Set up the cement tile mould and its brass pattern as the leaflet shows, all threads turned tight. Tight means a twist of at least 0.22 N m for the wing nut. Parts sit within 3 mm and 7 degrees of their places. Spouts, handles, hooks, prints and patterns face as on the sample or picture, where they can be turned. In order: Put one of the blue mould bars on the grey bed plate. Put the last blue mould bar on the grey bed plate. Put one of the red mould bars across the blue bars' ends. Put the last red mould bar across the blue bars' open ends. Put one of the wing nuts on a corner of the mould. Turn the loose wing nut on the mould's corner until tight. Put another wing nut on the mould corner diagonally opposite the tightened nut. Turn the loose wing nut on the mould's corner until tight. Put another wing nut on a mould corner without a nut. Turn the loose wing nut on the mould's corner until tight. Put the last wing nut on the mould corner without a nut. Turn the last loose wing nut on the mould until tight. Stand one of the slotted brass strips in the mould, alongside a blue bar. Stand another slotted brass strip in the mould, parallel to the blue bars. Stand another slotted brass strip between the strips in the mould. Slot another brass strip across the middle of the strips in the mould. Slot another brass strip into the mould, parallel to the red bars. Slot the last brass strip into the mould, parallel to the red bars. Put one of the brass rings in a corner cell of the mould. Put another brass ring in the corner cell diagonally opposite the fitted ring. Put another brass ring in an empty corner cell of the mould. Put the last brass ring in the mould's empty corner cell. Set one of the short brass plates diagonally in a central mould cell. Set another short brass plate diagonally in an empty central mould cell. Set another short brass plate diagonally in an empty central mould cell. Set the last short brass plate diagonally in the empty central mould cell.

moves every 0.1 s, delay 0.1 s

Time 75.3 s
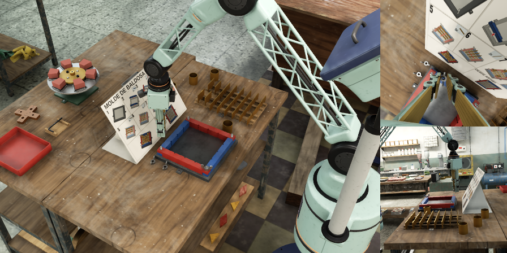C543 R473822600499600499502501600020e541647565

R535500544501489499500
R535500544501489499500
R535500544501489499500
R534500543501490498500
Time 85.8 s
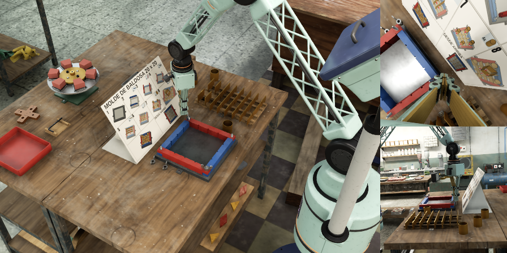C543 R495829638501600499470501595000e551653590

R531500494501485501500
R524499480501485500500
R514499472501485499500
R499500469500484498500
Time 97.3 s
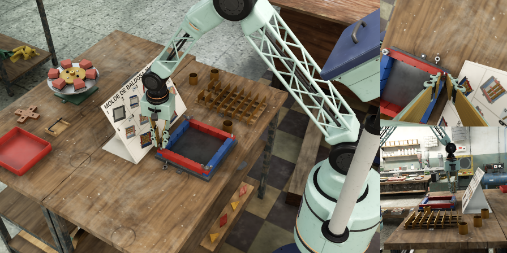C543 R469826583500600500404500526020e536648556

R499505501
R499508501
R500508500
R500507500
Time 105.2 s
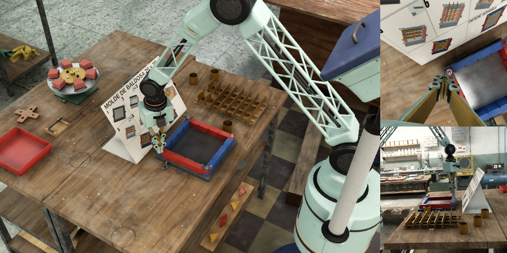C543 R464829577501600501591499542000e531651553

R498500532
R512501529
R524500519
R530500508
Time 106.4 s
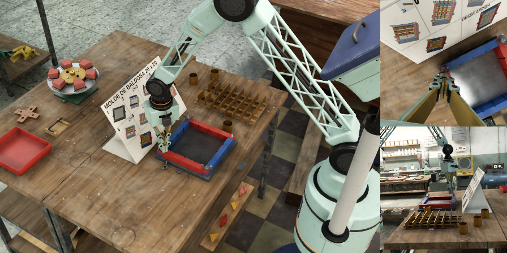C543 R469828576500600501591499541000e533649552

R479500523
R489500531
R506500531
R518500526
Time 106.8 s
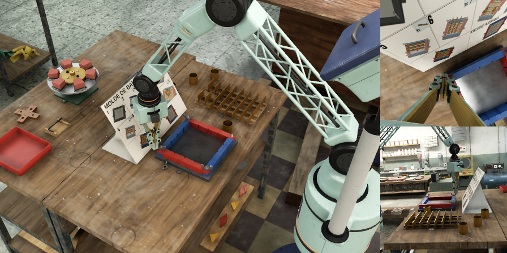C543 R462829585501600500591499542000e531653559

R528500513
R531500501
R527500486
R517499476
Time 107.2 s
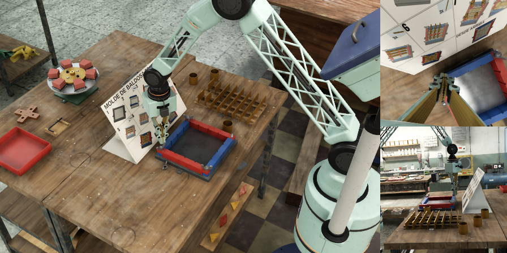C543 R473829590499600500591501541000e537648560

R509495478
R503490489500500498540
R494488499500500499540
R487490501499500499540
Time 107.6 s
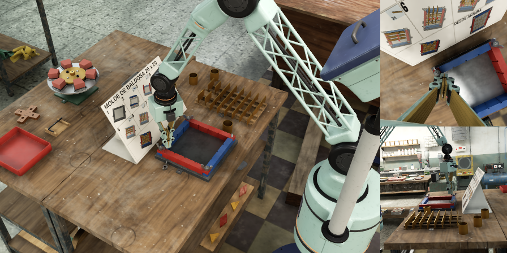C543 R476826583499600501591500541002e539645556

R483495501499500499536
R485500501
R489505501
R494510501
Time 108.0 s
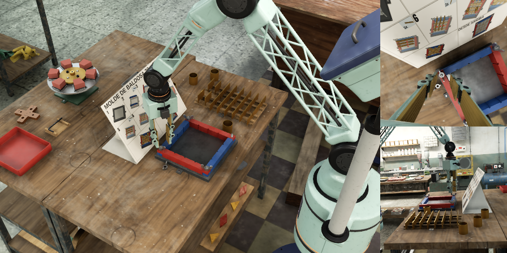C543 R470824583501600500591500541044e537647556

R498515500
R500517500
R500513500
R500508500
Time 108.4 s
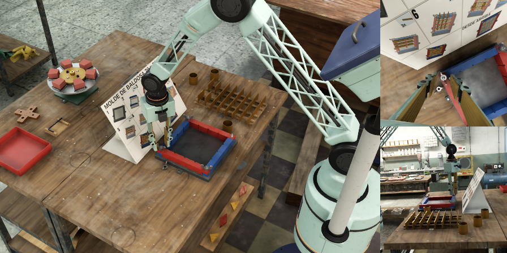C543 R469830583501600500591500541044e533651557

hold
hold
hold
R500500500500500500465
hold
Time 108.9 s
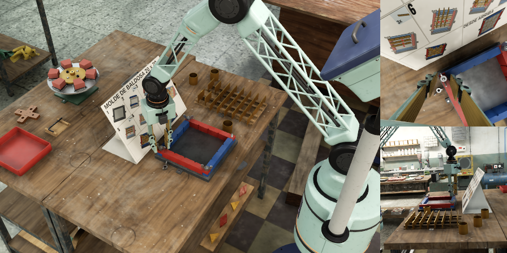C543 R469832583500600500591500541044e533651557

hold
hold
hold
hold
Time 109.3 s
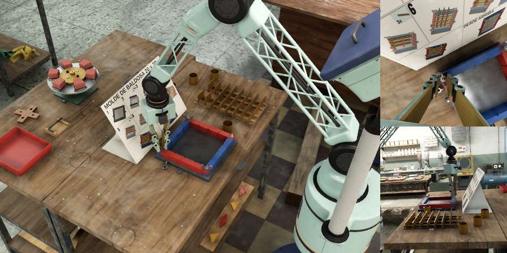C543 R469832583500600500591500541019e533651557

hold
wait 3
R500500500500509500500
R500500500500520500500
R500500500500531500500
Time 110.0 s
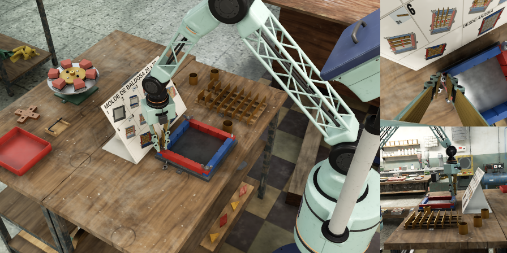C543 R469832583500600500594500534018e533651557

R500500500500538500500
R500500500500541500500
R500500500500540500500
R500500500500536500500
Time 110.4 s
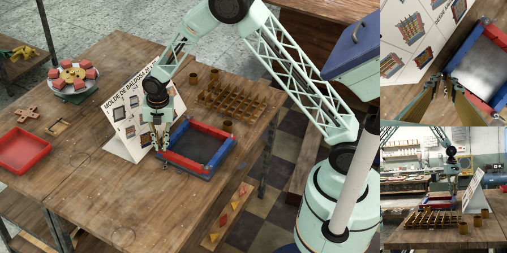C543 R469832583500600500598500481018e533651558

R499500500500532500500
R499500500500530500500
R499500500500529500500
R499500500500529500500
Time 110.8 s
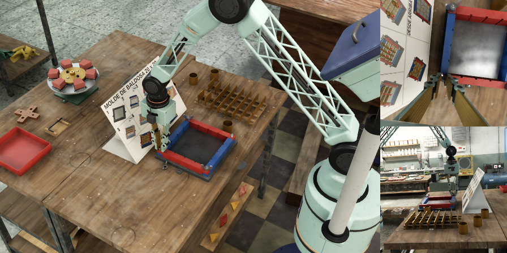C543 R469832583500600500579500439018e533651558

R499500500500528500500
R499500501500522500500
R500500500500495500500
hold
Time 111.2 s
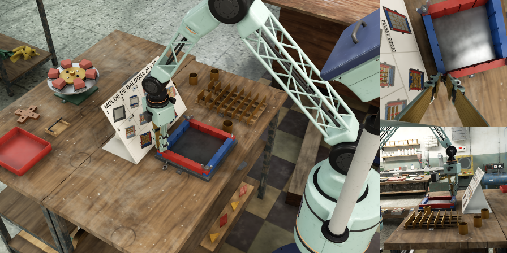C543 R469832583501600500557499418019e533651558

hold
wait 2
R500500500500498500523
hold
hold
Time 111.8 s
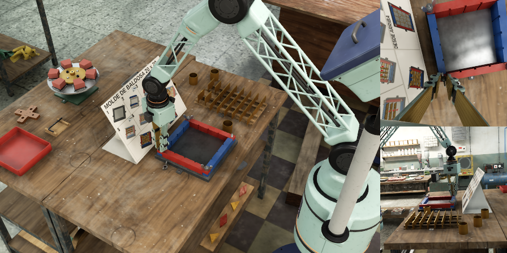C543 R469832583500600500565500424019e533651557

hold
hold
hold
R500498500
R500490499500499500500
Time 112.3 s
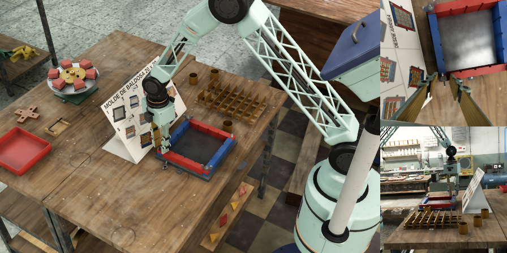C543 R469832583500600500566500425042e533651557

R501482495500496500503
R504479486500488500500
R506482478500479500500
R508490470500472500500
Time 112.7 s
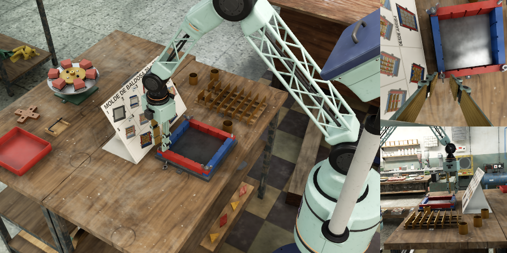C543 R470825580500600500574500433045e537646553

R508499468500470500500
R506512473500475499500
R504520481499482499500
R502521491499491499500
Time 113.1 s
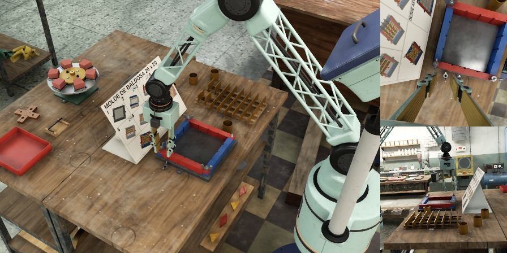C543 R473826568500600501594501465045e536645547

R502516497
R500509500
R500505500
hold
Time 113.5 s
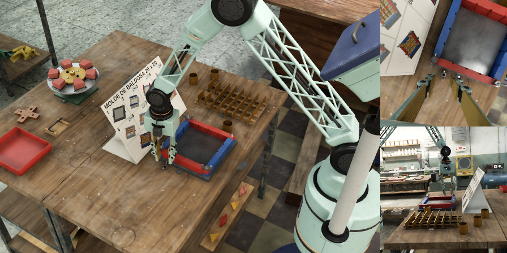C543 R473832567500600501595500470045e533648548

hold
R500502500
R500507500
R500515500
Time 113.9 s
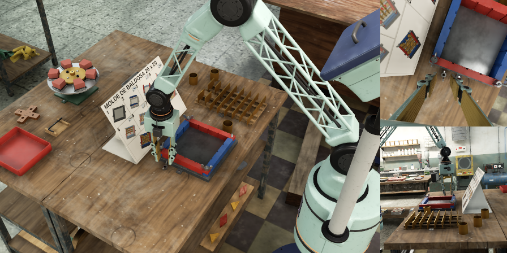C543 R474833566500600500595500469045e532648548

R500521500
R500524499
R500521499
R500516499
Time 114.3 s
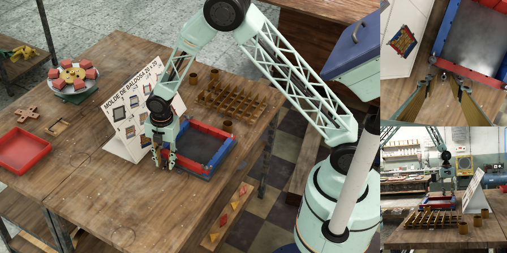C543 R474842566501600500595499469045e527654549

R500508500
hold
hold
R500500500500500500464
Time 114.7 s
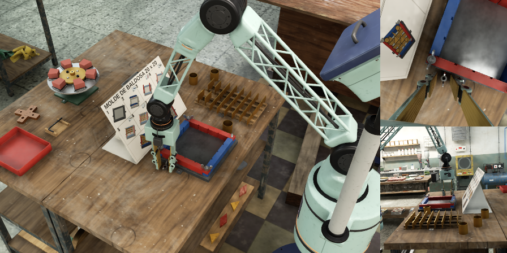C543 R474844566500600500595500469045e526655550

hold
hold
hold
hold
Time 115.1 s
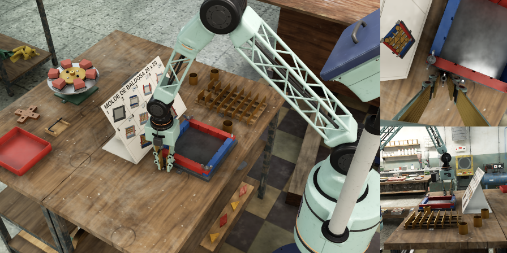C543 R473844566500600500595500469020e526655550

hold
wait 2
R500490500
R502479501
R507464503500498500500
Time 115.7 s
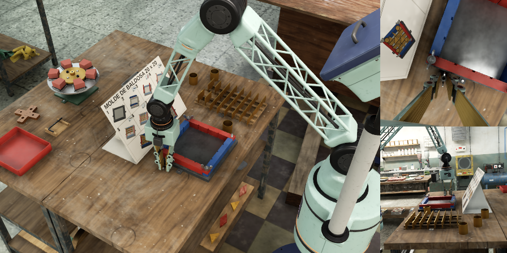C543 R473844566500600500595500469020e526655550

R514458507499495500500
R526459513499491500500
R537467519499488499500
R545479523500486499500
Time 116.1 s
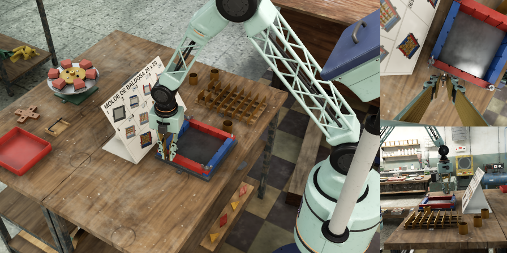C543 R481826570499600500598501478020e543640550

R550489525500484498500
R551497525501483498500
R552500526501483498500
R552500525501483498500
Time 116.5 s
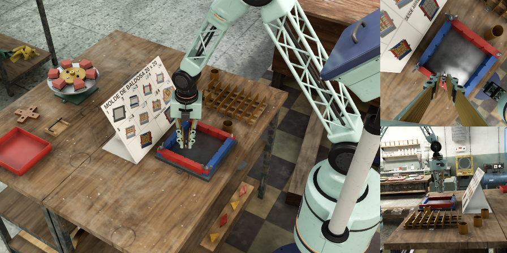C543 R501822580498600499600502501020e556634557

R552501526501483498500
R552500526501483498500
R552501526501483498500
R552500526501483498500
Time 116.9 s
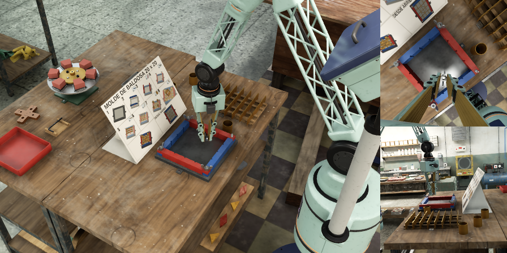C543 R522822591498600499597502525020e567630565

R551501525501483498500
R546502522501485497500
R536504518501489497500
R522508511501493497500
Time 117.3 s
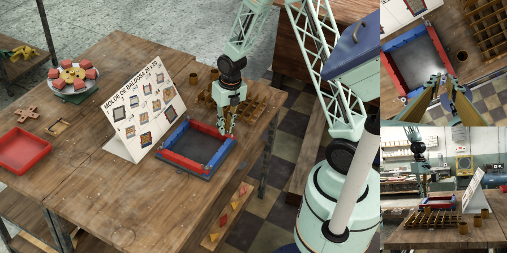C543 R540822600498600499589503545020e575628571

R511512505
R503511501
R501506501501499499500
hold
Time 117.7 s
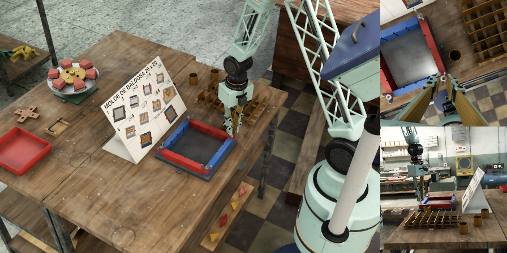C543 R546826603500600500587500550020e575630575

hold
R500500500
hold
hold
R500503499
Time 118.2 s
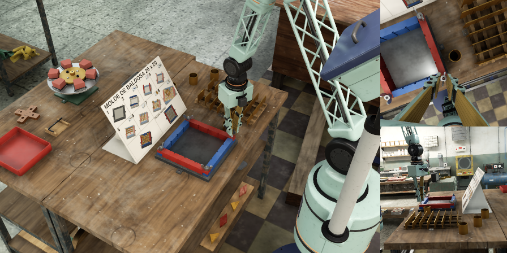C543 R546826603500600500586500551020e575630575

R500505499
R500508499
R500508499
R500509500
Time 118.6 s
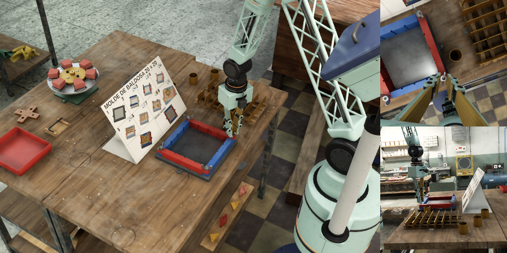C543 R546829602500600500586500551020e573632577

R500507500500502500500
R500504500500510500500
R499502500500520500500
R499502500500531500500
